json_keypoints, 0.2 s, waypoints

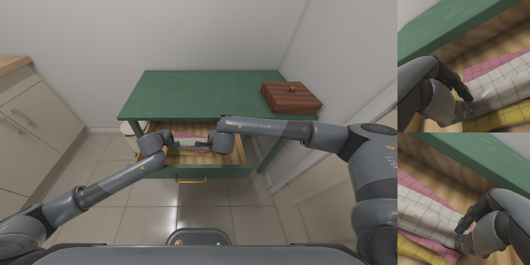R 527 -57 733, 10 13 -99, 99 -12 8, 0, tips 17 40 123, 24 54 124, 6 45 64, -14 43 57. L 530 140 733, 11 -14 -99, -99 -12 -9, 0, tips 16 -40 123, 24 -54 124, 6 -45 63, -14 -43 56. Base. Head 0 49. Camera 128 0 1285, 66 0 -75, 0 -100 0
{"right": {"points": [515.7, -73.1, 851.8, 517.4, -56.2, 732.6, 537.1, -58.7, 734.2], "thumb": [16.7, 39.9, 123.0], "index": [24.1, 54.0, 124.1], "middle": [5.6, 45.0, 64.5], "ring": [-13.6, 43.1, 56.7]}, "left": {"points": [516.9, 156.6, 851.5, 519.7, 139.1, 732.4, 539.5, 141.5, 734.2], "thumb": [15.8, -40.0, 122.5], "index": [24.1, -53.8, 123.7], "middle": [5.6, -45.0, 63.5], "ring": [-13.6, -42.9, 56.1]}, "base": [0.0, 0.0, 0.000], "head": [-0.001, 0.851]}

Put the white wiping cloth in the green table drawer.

{"right": {"points": [507.9, -73.1, 846.7, 509.5, -56.2, 727.5, 529.3, -58.7, 729.1], "thumb": [17.7, 44.5, 121.7], "index": [24.1, 48.9, 122.1], "middle": [5.6, 45.0, 64.6], "ring": [-13.5, 43.2, 56.6]}, "left": {"points": [510.1, 156.6, 846.3, 512.8, 139.1, 727.2, 532.6, 141.5, 729.0], "thumb": [18.4, -51.2, 118.3], "index": [23.1, -42.5, 118.6], "middle": [5.6, -45.0, 63.4], "ring": [-13.4, -42.7, 56.2]}, "head": [-0.002, 0.851]}
